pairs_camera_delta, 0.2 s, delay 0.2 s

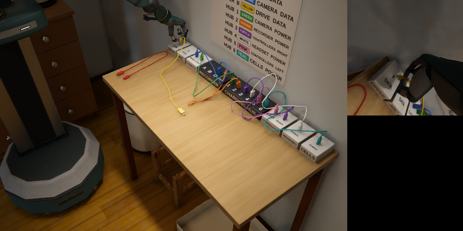R 36 -348 1594, 26 86 45, 78 -46 43, 2, tips 19 34 107, 19 57 107, 6 45 62. Base. Camera 897, -5 -73 -68

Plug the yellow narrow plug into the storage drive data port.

position x=+2 y=+9 z=+9 rotation rx=-2.6 ry=-1.2 rz=-3.5 grip=-2 thumb thumb_x=-1 thumb_y=+7 thumb_z=-4 index index_x=+1 index_y=-7 index_z=-4 middle middle_x=+0 middle_y=+0 middle_z=+0 | base forward=+0 left=+0 turn_left=+0.0
